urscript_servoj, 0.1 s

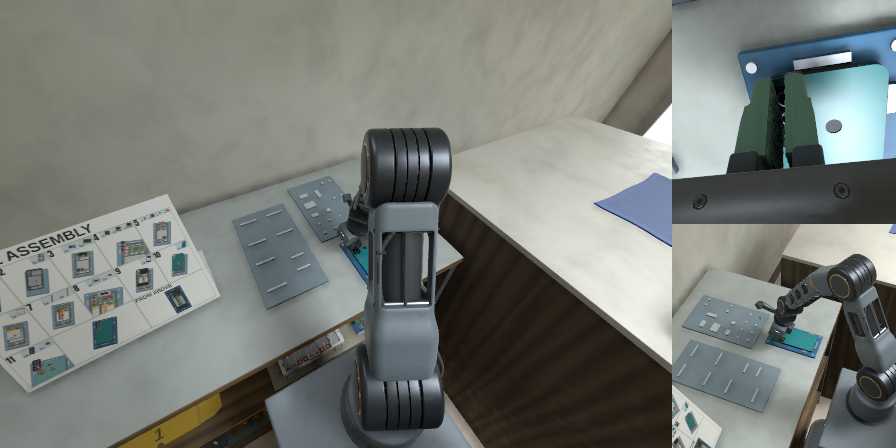R joints 27 28 121 23 18 -48, 454 -175 40, 28 0 -96, 0 -100 0, 6. Torso joints 513. Base. Head -29 47. Camera 9 128 691, 60 -33 -73, -48 -87 0
servoj([0.4706, 0.4805, 2.1100, 0.3957, 0.3219, -0.8297])
rq_move(237)
set_torso([0.513])
set_base([0.000, 0.000, 0.0000])
set_head([-0.5058, 0.8201])

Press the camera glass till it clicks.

servoj([0.4674, 0.5375, 2.0893, 0.4332, 0.2910, -0.8664])
rq_move(233)
set_base([0.000, 0.000, 0.0002])
